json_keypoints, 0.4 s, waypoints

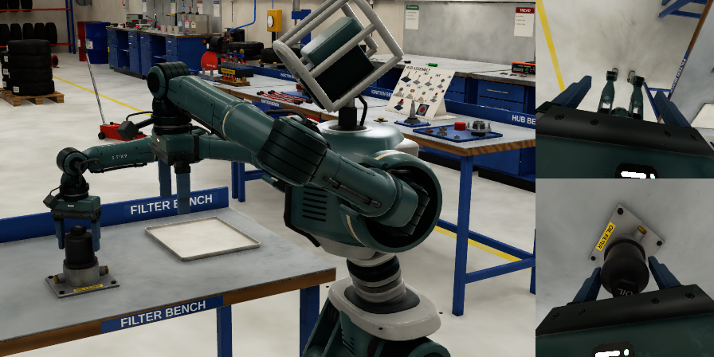R 517 -457 102, -1 -1 -100, 82 -57 -1, 79. L 411 72 345, 0 0 -100, 0 -100 0, 110. Base. Camera 729 1310 701, -36 -90 -25, -93 37 -1
{"right": {"points": [518.5, -455.7, 222.0, 476.3, -428.7, 102.3, 557.7, -484.8, 101.7]}, "left": {"points": [410.5, 72.2, 464.9, 410.7, 7.1, 344.9, 410.5, 137.1, 344.8]}, "base": [0.0, 0.0, 0.000]}

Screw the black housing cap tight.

{"right": {"points": [518.7, -455.8, 221.6, 468.8, -468.0, 102.4, 565.0, -445.3, 100.8]}, "base": [0.4, -0.1, -0.001]}
